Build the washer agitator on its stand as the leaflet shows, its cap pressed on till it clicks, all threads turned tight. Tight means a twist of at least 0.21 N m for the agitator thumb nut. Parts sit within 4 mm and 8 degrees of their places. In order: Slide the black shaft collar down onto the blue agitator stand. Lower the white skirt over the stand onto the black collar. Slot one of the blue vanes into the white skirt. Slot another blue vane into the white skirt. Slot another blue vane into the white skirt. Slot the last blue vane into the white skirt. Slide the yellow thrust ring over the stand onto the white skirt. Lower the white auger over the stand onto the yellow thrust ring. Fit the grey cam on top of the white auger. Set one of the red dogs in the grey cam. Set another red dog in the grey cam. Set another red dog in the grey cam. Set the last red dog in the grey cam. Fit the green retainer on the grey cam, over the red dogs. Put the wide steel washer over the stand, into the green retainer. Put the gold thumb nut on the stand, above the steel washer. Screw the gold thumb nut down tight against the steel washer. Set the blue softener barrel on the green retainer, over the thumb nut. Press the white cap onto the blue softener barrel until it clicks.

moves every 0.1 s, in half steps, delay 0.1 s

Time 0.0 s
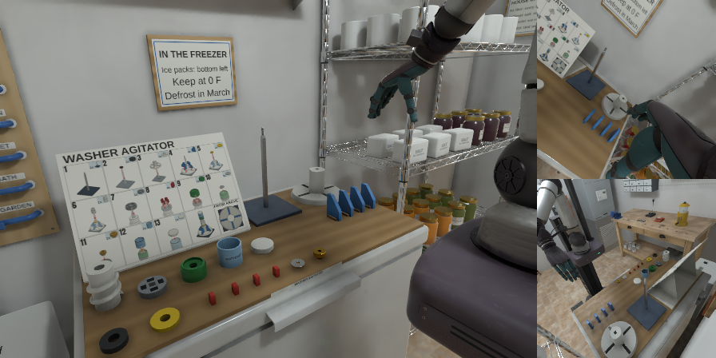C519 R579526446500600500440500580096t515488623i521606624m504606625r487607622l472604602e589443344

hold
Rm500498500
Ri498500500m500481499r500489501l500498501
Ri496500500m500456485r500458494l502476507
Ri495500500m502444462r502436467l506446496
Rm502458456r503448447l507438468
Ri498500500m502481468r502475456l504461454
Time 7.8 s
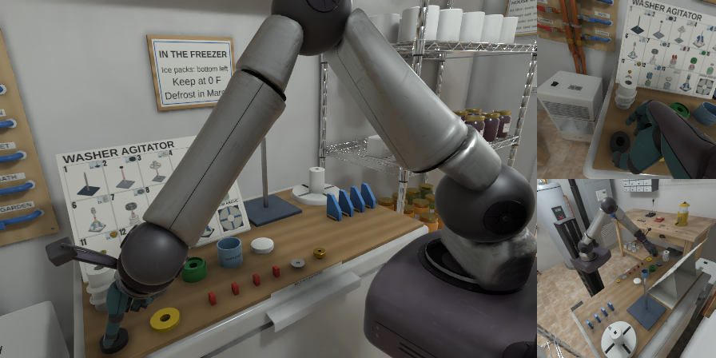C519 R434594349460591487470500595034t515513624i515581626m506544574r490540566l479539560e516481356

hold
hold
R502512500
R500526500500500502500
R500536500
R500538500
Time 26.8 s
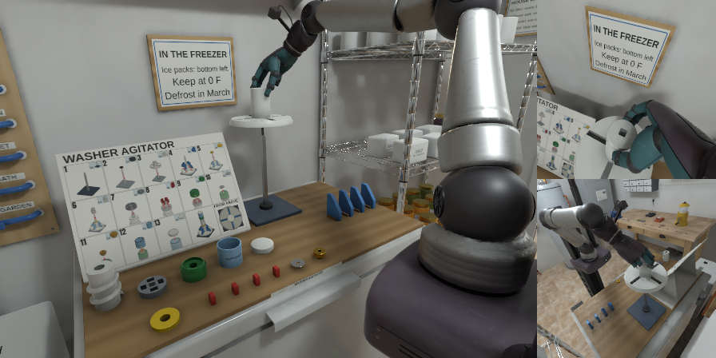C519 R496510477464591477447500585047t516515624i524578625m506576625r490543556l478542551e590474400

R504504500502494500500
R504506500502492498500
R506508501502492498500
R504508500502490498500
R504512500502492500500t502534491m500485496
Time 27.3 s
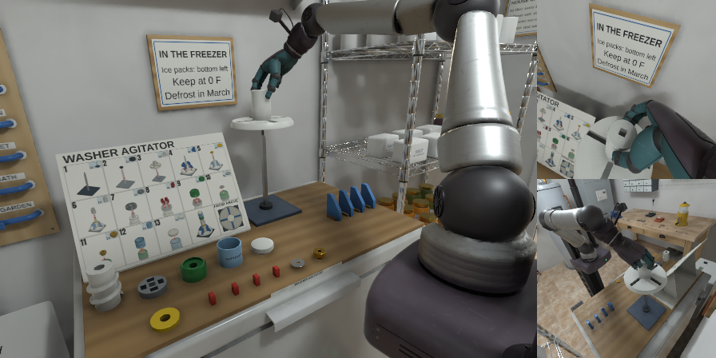C519 R496511477466591477443500582047t516515624i524578625m506576625r490543556l478542551e590475401

R504520500502494500500
R502530498
R502536498
R502540496
R502540498
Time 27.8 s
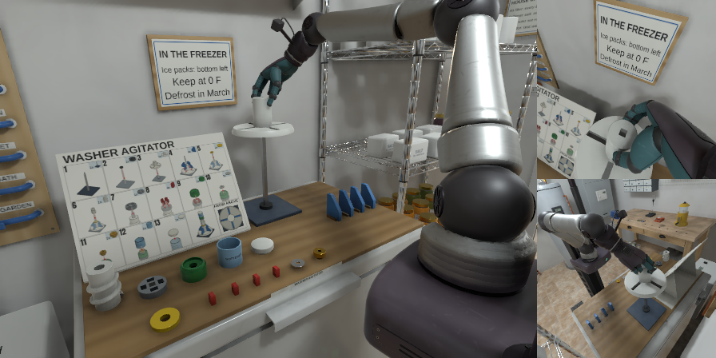C519 R497517477467591477440499580047t515515624i524578625m506577625r490543556l478542551e591477403

R502546496
R502558498
R502576498
R502596498e515524524
R502612498
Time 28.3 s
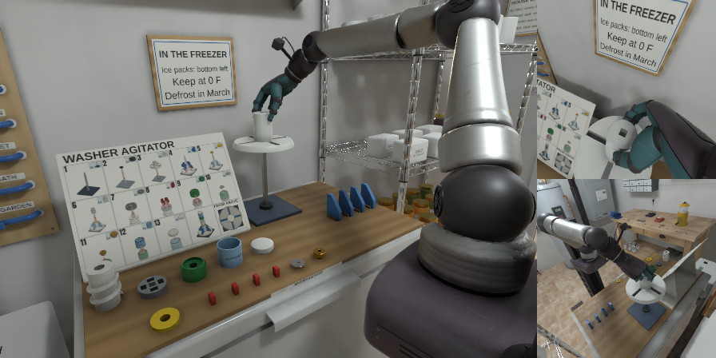C519 R497529477467591476441499580047t515515624i524578625m506577625r490543556l478542551e593478404

R502622496
R502626496
R502628496
R502628498
R502624498
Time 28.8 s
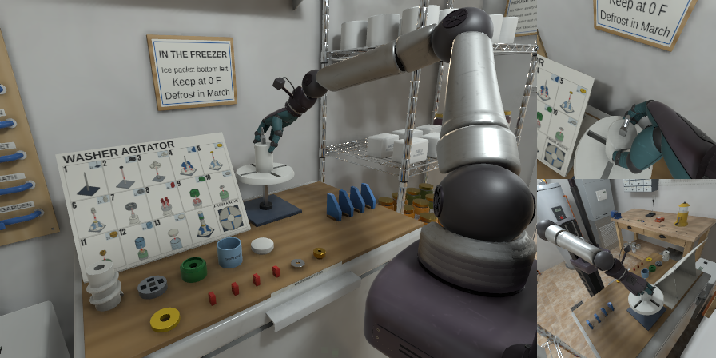C519 R497553477467591476440499580047t516515624i524578625m506576625r490543556l478542551e595484410

R502618496
R502598496
R502574496
R502544498
hold
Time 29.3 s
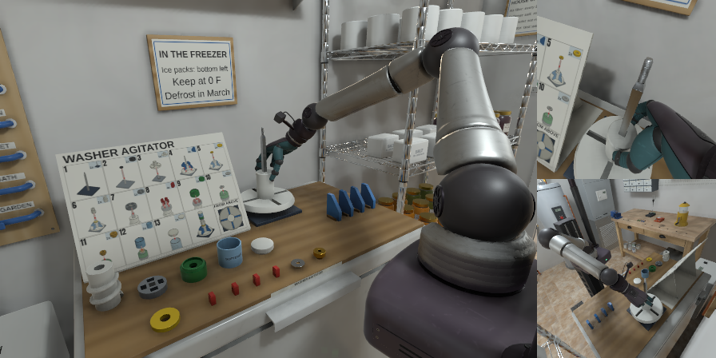C519 R497574477467591477441499580047t516515624i524578625m506576625r490543556l478542551e595492417

hold
hold
R500500498t502526495i498486498m500489497
R500500498500498500500t501509499i499495499m500496499
Rt500499500i500501500m500501500
R500500496500500500500t500497500i500503500m500503500
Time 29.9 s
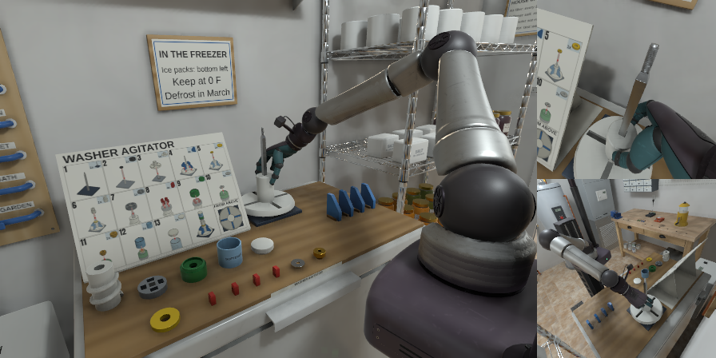C519 R497576477467591477440499580049t516514625i524579625m506577625r490543556l478542551e595493418

R500500496500500500500t500495500i500505500m500505500
R504498498t499487499i500515500m500515500r500500503l501498502
R519492510t499489500i500512500m500512500r500499504l501497503
R538484524t499494500i499506500m500508500r500498507l501498505
R558474541i499499500m500501500r500499504e544520501
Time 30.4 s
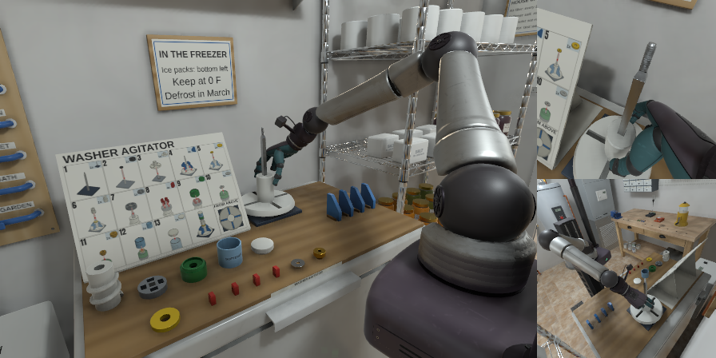C519 R498576478467591476440499580075t515501624i524593626m506591625r490542559l479539553e595493418

R567470548t500502500r500501503l500500503
R554476538r500500502
R534486522r500500502l500500502
hold
Rr500500502l501500502
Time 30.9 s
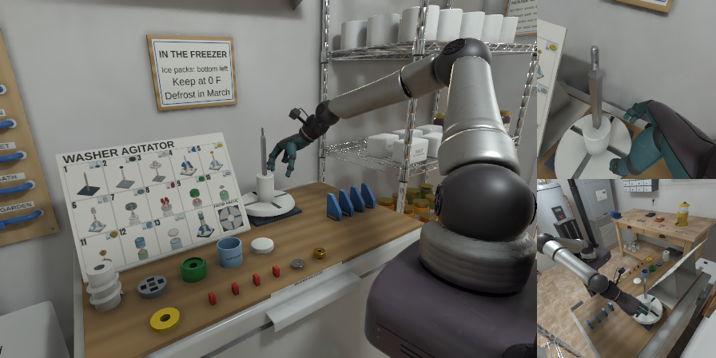C519 R508572485467591476440499580073t515503624i523591626m506591625r490541564l478539558e603497418

Rr500499501
Rr500499501
hold
Rt500498500i499502500m500494499
Rt500494500i497507500m499477491
Rt500489499i494511499m499458469
Rt500487499i494510499m500461455
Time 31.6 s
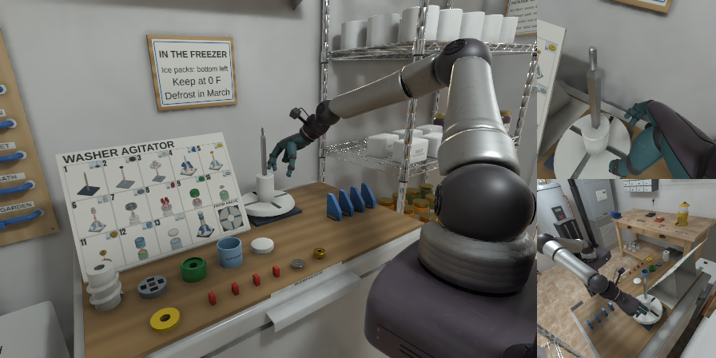C519 R508571486467591476440499580071t515499624i522596626m506575620r490540566l479539559e603497418

Ri495508498
hold
Rm501498493
Rm500500495
Rm500500496
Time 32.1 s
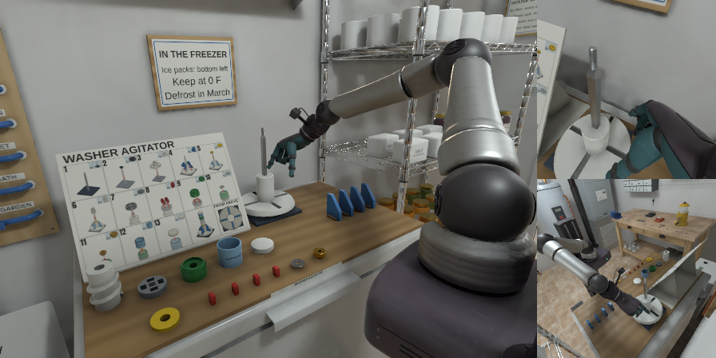C519 R508571486467591476440499580071t515488623i516604624m506543576r490540566l479539559e603497418

Rt500502501i499499501
R512500497500510498500t500517501i499488501
R535502494498524496500t500516501
R563504491495542489500t500512500i500486500
R592508488490558485500i500488500
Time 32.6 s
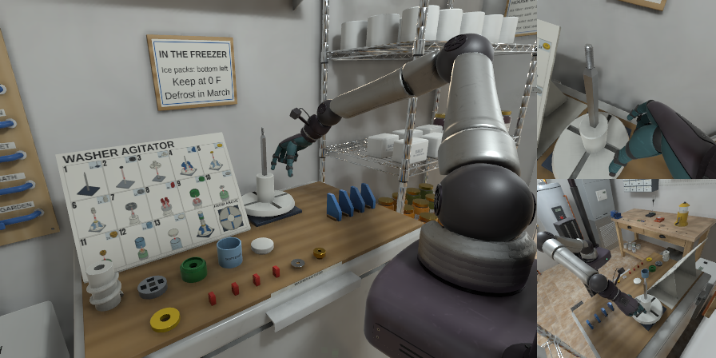C519 R510572485466592478445500584052t515501624i515593625m506543574r490540566l479539559e602495416

R610510486486570478500t500507499i500488500
R620510487481578476500t500501498i500487500
R624508488479580472500t500509499i500488500
R626508490479580468500t500510500i500488500
R626508490482580464500t500511500i500495500e405454449
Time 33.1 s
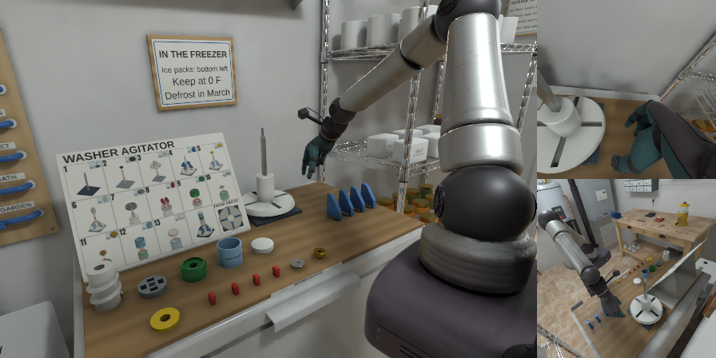C519 R534575483472594483496517599030t515512624i515572625m506543574r490540566l479539559e587474399

R626508488486578462500t500510500i500495500
R626506488492578463500t500510500i500496500
R626506488498580462500t501500500i500498500
R622508487502578464500t501508498i502488497m500500499r500500499l500500499
R616508487508576467500t500505500i500499500m500501500r500500501l500500501
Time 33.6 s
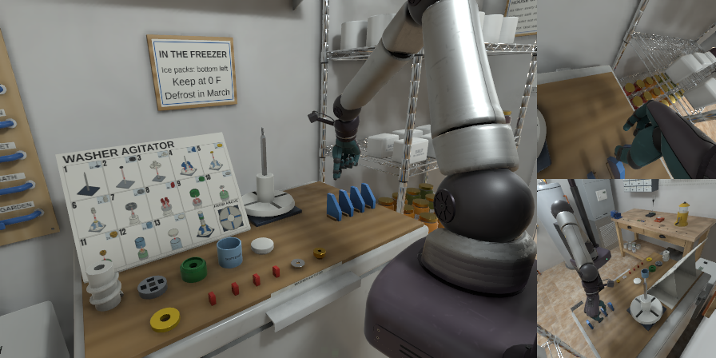C519 R557577482485598487546518587018t515522625i515567625m506543574r490540566l479539559e575469394

R606508488511570471500t501509498i501492498m500500499r500500499l500500499
R592508488513560477500t501516496i502487496m500500497r500500497l500501498
R574508490512548483500t500501500i500499500m500500501r500499500l500501500
R555506492509536487500t500505499i500497499m500500499r500500499l500500499
R537504494505524492500t499491503i498512503m500500502r500500502l500500501
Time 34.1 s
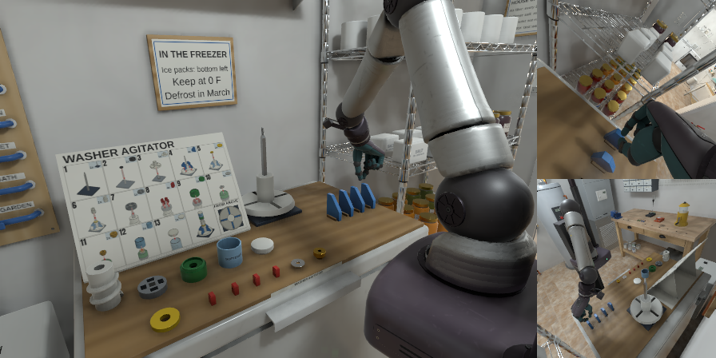C519 R576578481498600498580503560001t516534622i517556623m506543573r490540564l478540558e564470394

R521502496502514496500t499494502m500500501l500500501
hold
hold
hold
hold
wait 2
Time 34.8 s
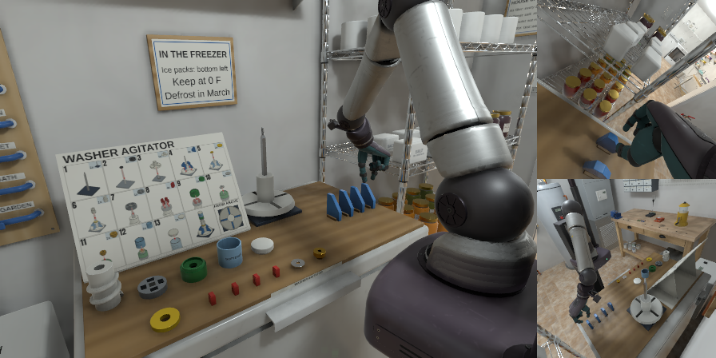C519 R579579480500600500585500553012t515527625i516565625m506544574r490540566l478540559e563471395

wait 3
R502524498e500510514
R502548496e495518526
R502566496e488526535
R502566496e484526534
R502546498e487520525
Re492512515
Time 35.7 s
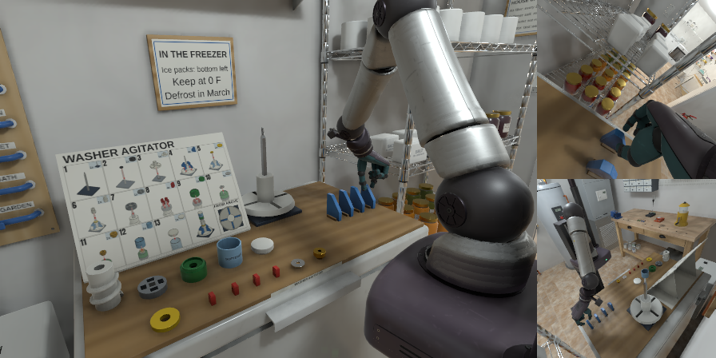C519 R579587480500600500585500553012t515527625i516565625m506544574r490540566l478540559e561474399

hold
hold
hold
Rt500507500i500496500
hold
hold
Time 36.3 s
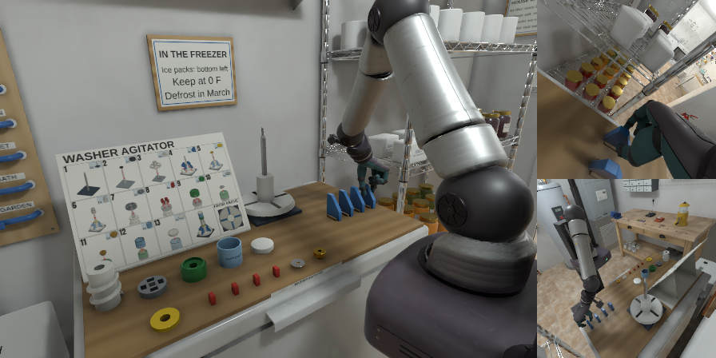C519 R579590480500600500585500553011t515528625i516565625m506544574r490540566l478540559e560476401

Rt500505499i500496500
Rt500505500i500496501
Ri500496500
Rt500501499
Rt501508497i502491497m500500498r500500499l501500499
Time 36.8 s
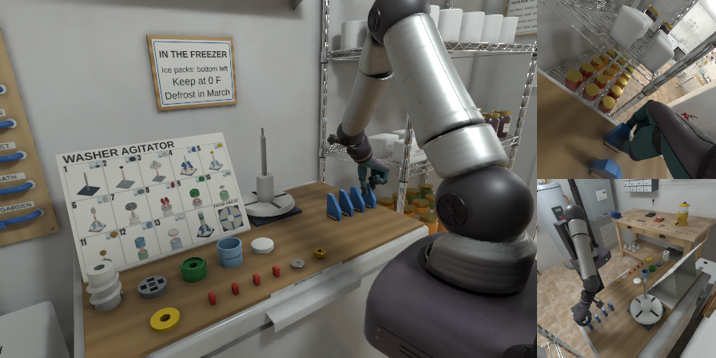C519 R579590480500600500585500553001t515536625i515560626m506544574r490540566l478540559e560476401

R500500498t502514494i503486494m500500497r500500497l501500497
Rt502517494i503484494m500500497
R500494498t502517494i502484494m500500497r500500497
R500470498m500500497r500500497l501500498
R498442500500496500500m500500497l501500498
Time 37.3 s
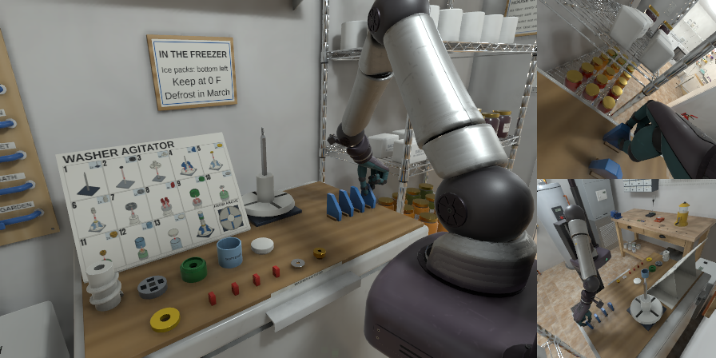C519 R579590480500600500585500553000t515537624i516558625m506544571r490540563l479540557e560476401

R484410500500482502500m500500497r500500497l500500498
R463388504498464502500m500500497r500500497l500500498
R439378507496444504500
R420380509495432506500m500500497r500501498l500501498
R400400513493422505500
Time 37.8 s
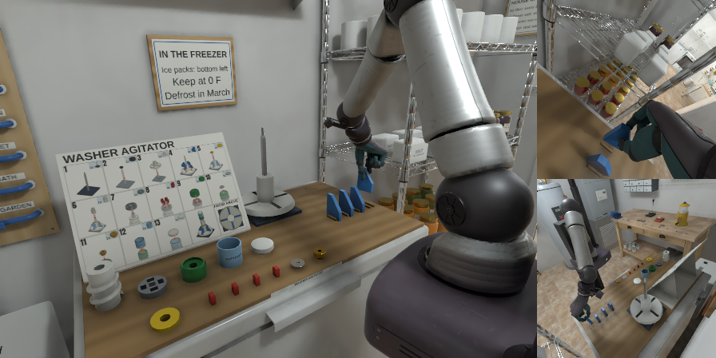C519 R573572481499600498573502569000t515537624i516558625m506544566r490540559l479540553e567467388

R382426515493418505500
R369458518491412505500m500501498r500501499l500501499
R365486519491410505500e530510523
R363510519490408503500e529522547
R359526519492410503500r499501499l500501499e525532567
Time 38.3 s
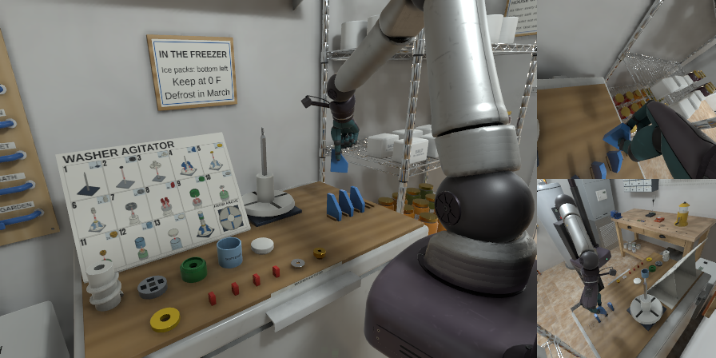C519 R552561483498600492530508595000t515537624i516558625m506545563r490541557l478541552e571466386

R357536518492412501500
R355540518492416501500
R363544517492418499500
R376544512492422499500
R395548502494444499500
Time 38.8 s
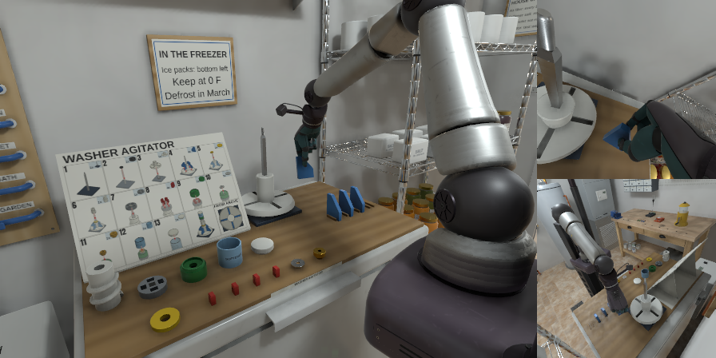C519 R525567487505599486472515595000t515537624i516558625m507545563r490542556l478542551e574474400

R415550491
R435548485500486500500
R458540483
R477526487
hold
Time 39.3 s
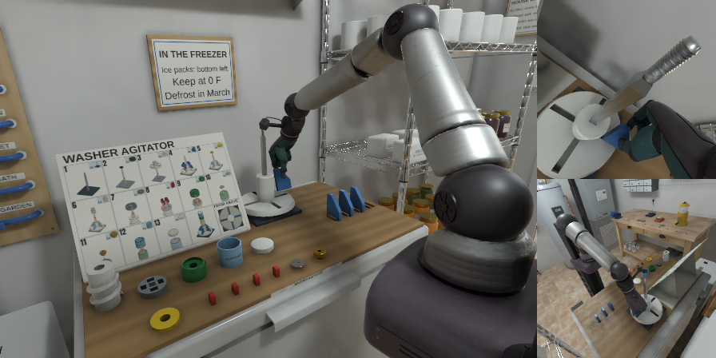C519 R508577487510598486450517585000t515537624i516558625m507545563r490542556l478542551e570482410

hold
R500500498
hold
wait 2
R500500496502500502500
R499502492504498504500
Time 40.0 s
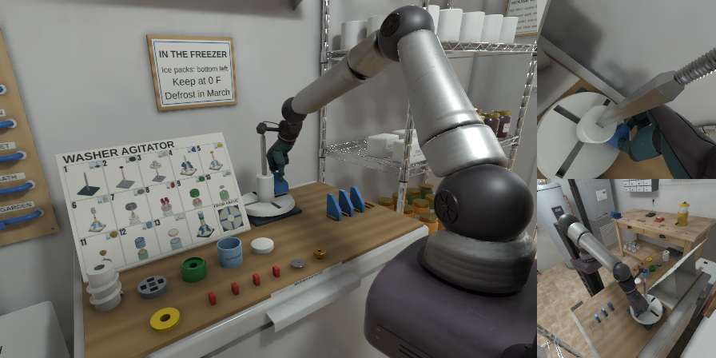C519 R506579486509599486449517585000t515537624i516558625m507545563r490542556l478542551e569482410

R499506490505498507500
R497506490506498505500
R496508496
R496508502
R495508506
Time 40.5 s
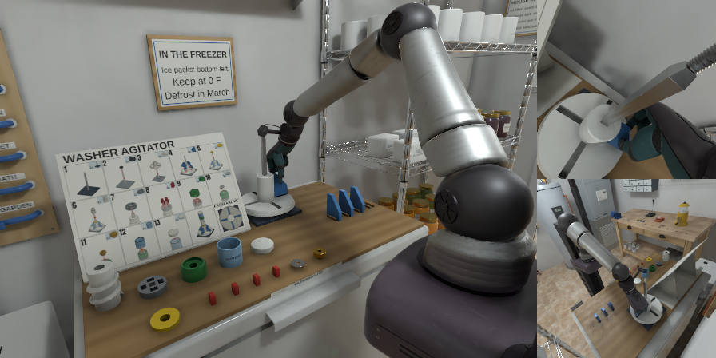C519 R506580485507599489448513585000t515537624i516558625m507545563r490542556l478542551e569481410

R497506506502498502500
R500506500506498505500
R503506494511498507500
R507506489515500510500
R510506485521500512500
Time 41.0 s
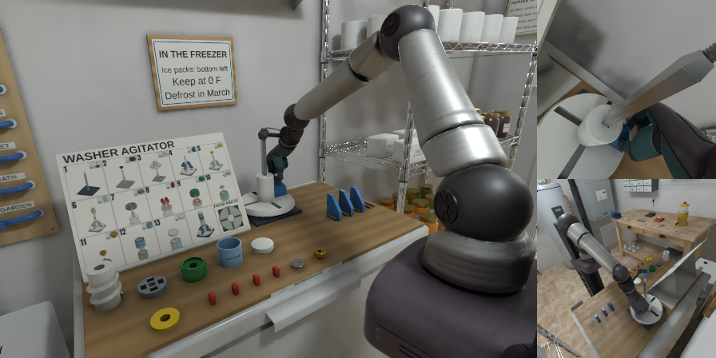C519 R505582485505600492447509584000t515537624i516558625m507545563r490542556l478542551e569482410

R510508485523500515500
R510508485523500515500
R508508487517498512500
hold
R505500494506500503500
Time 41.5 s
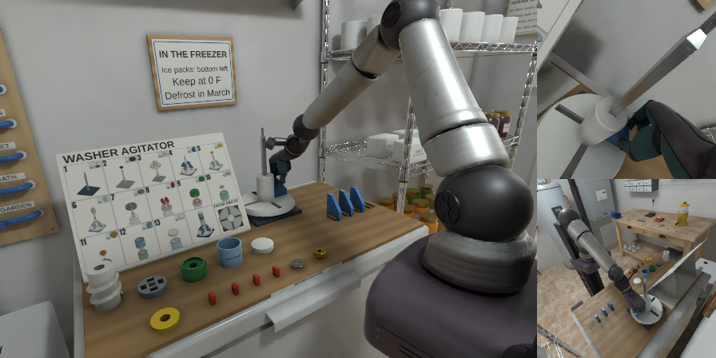C519 R506584483496600505447493584000t515537624i516558625m507545563r490542556l478542551e567478405

hold
hold
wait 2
Rt501508497i501492497
R500500498500498500500t501500500i500499500
Rt500498500i500502500
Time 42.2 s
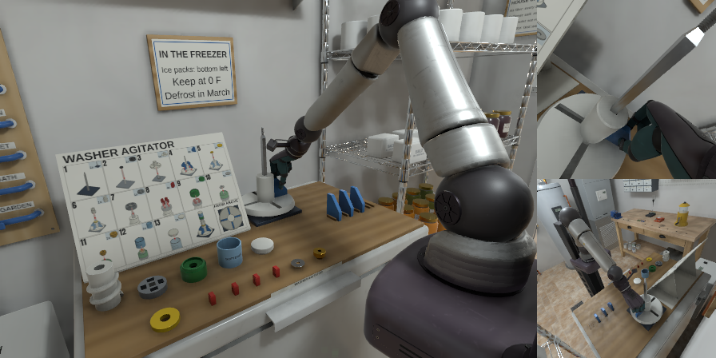C519 R507584483496600507447492584000t515537624i516558625m507545563r490542556l478542551e566477404

R502496498500500500500t500496500i499504500
R506474501t500493500i499507500m500500502r500499502l500499501
R512448503t500493500i499507500m500501504r501497503l501498504
R517428506498500500500i500504500m500499504r500499506l500499503
R526426505494502497500i500501500m500498507l501498505e556488486
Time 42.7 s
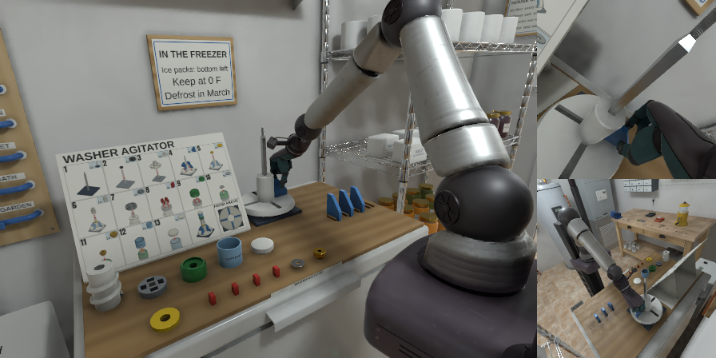C519 R507581483496600507447492584011t515530624i515565626m507545565r490541558l478541552e568476403

R534446502489516495500m500499506r500499503l500500503e530486483
R547472497483534492500m500501504r500500502l500500503e498486478
R567492491479556490500m500500502r500500502l500500502e467480468
R590506484477572489500m500500502r500500502e452478462
R609510480479584490500r500500502e448478458
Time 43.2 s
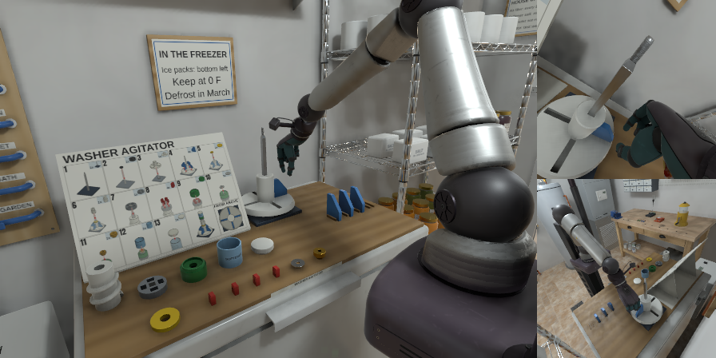C519 R514572484499600499459500591013t515527624i515567626m507544572r490540563l478540558e573473399

R619512479485590490500m499500502r500500502l501500501e450482460
R623512477493592493500
R623514475502592496500l500499501
R626514474512592501500l500499501
R626516472519590506500
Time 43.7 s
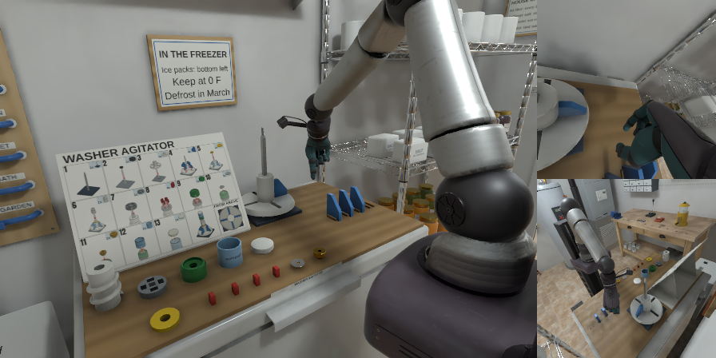C519 R536574479500599489517511598013t515527624i515567626m506544574r490540566l479540559e564469391

R624514472525588513500
R618514473530586515500
R606512473530578517500
R589510478528566519500
R568508481522550517500e487498491
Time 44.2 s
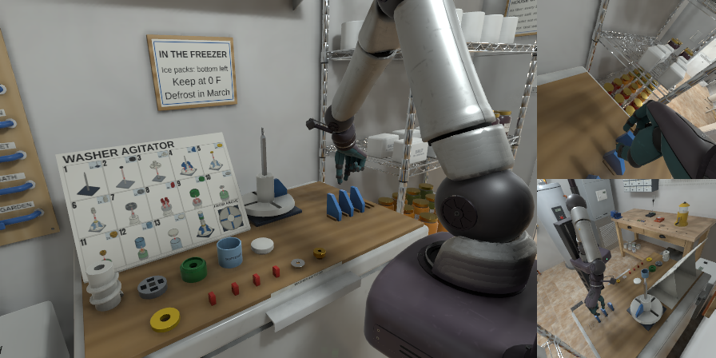C519 R559577475491599508568501573013t515527624i515567626m506544574r490540566l479539560e557467384

R552506486517538512500e492500495
R531504491511522507500
hold
hold
R502500498500502500500
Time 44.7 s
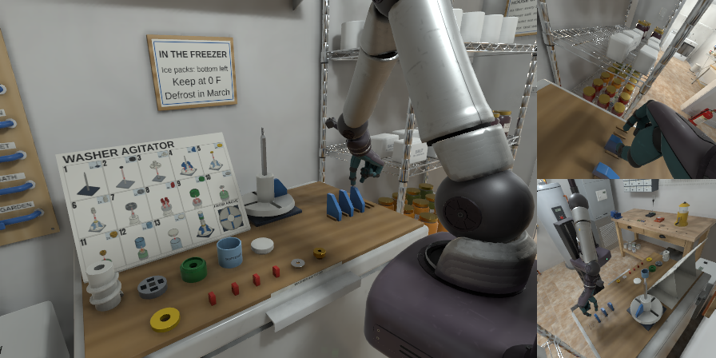C519 R569579473486597522584500554013t515527624i515567626m506544574r490540566l479539560e555467383

hold
hold
R502498498
hold
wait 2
R502524496
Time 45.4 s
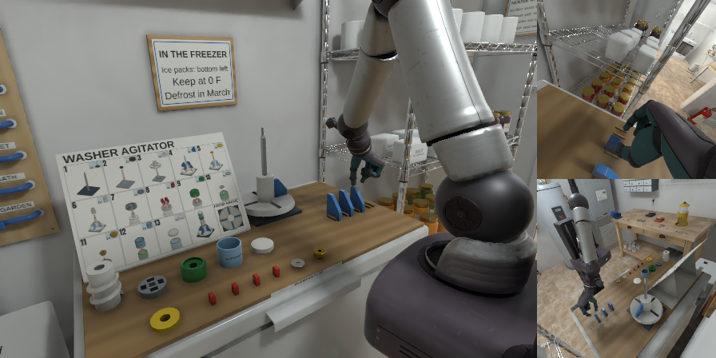C519 R569579473486597522585500553013t515527624i515567626m506544574r490540566l479539560e555467383

R502548496
R503566494
R502566496500498500500
R502546496
hold
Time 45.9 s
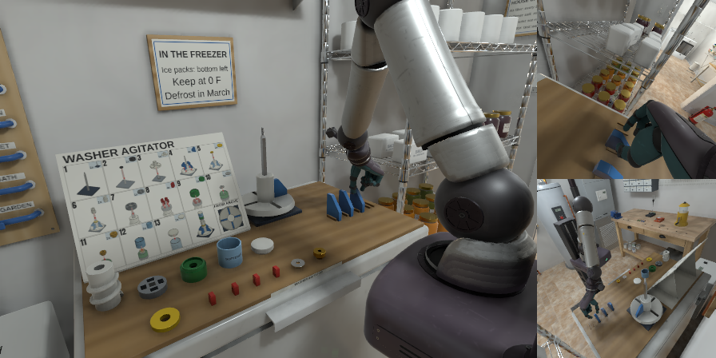C519 R569587473486597522585500553013t515527624i515567626m506544574r490540566l479539560e549471387

hold
hold
hold
Rt500504500i500494500
hold
Ri500494500
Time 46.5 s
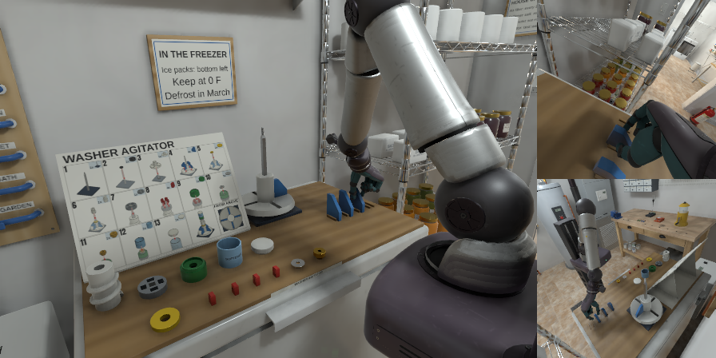C519 R569590473486597522584500554012t515528624i515566626m506544574r490540566l479539560e547473389

Rt500503501i501494500
Rt500503500i501494500
Rt500504500i501494500
Ri501493500
Rt501507498i501493497m500500499l500500499
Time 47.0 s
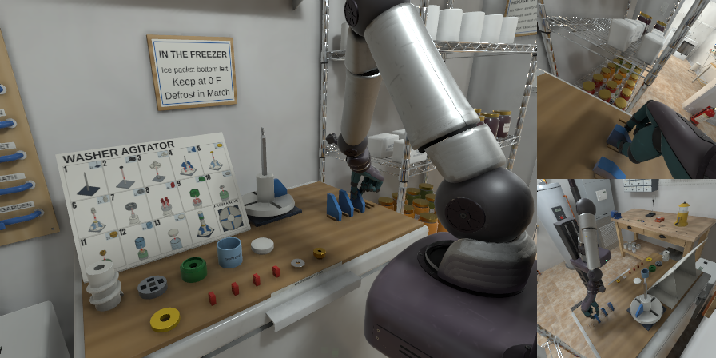C519 R569590473486597522584500554003t515532625i516557626m506544574r490540566l479539560e547473389

Rt501513496i502487495m501500497r500500497l501500497
Rt502519493i503483492
R500496500m500500497r500500497
R500474500t502518494i503482493m500500497r500500497l501501497
R498448500m500500497
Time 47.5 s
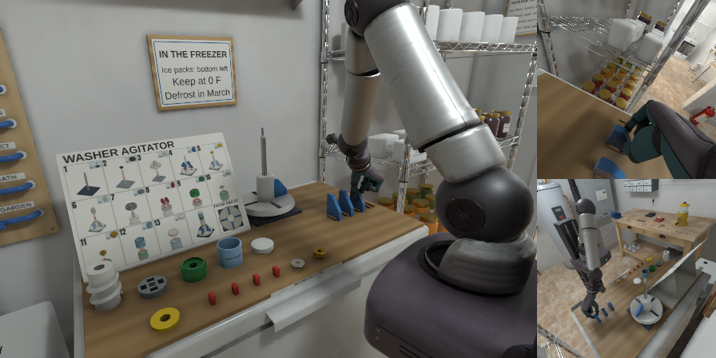C519 R569590473486597522584500554000t515534624i517556626m506544571r490540563l479539557e547473389

R486414496502500498500m500500497r500500497
R469392491502500496500m500500497r500500497l500500498
R449380486505502494500
R430382482505502492500m500500497r500501497l500500498
R408400478507502491500
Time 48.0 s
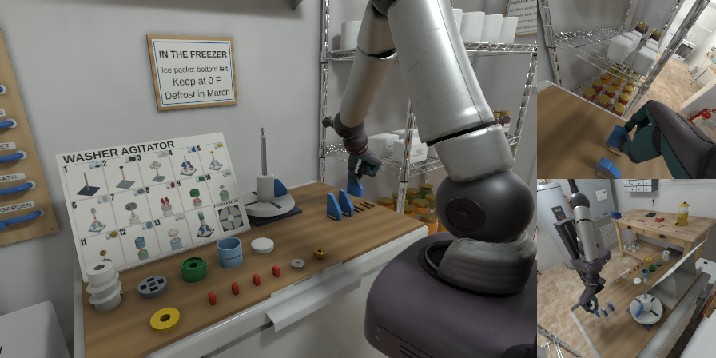C519 R564572472488596524585497553000t515534624i517555626m506544567r490540559l479540553e555464376

R390424474507502489500m500500497l500501498
R375454470507502489500e478500477
R367482467507502489500t503517494m500501498r500501499
R363508467507502489500
R363526467507502489500
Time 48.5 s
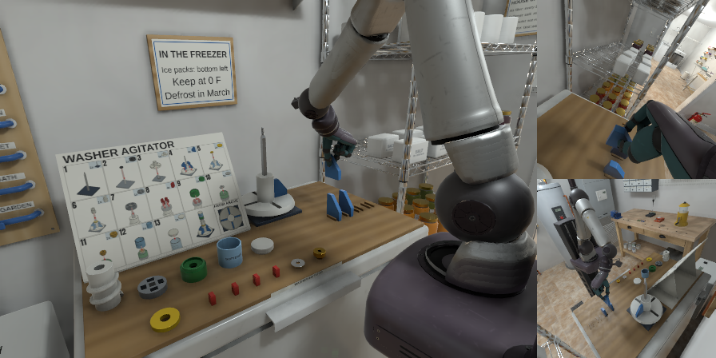C519 R545561467495596528585489552001t515534624i517555626m506544563r490541557l479541551e553463370

R365536467507502489500r499502499l500501500
R367542469507500489500
R372546472507500489500
R380548479507500491500
R400552493
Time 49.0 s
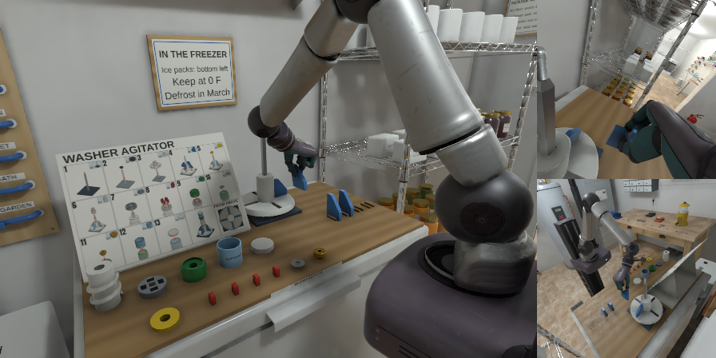C519 R518567462503594533584480550001t515534624i517555626m506545563r490543556l478542551e537471373

R425554508
R452548519
R473538521500500500500
R488524515
hold
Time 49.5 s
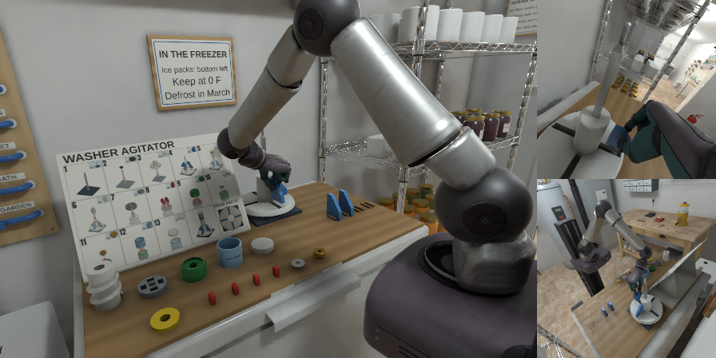C519 R503577462506594535584476549001t515534624i517555626m506545563r490543556l478542551e524481377

hold
hold
R502498500
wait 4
R504498500
Rt504517494
hold
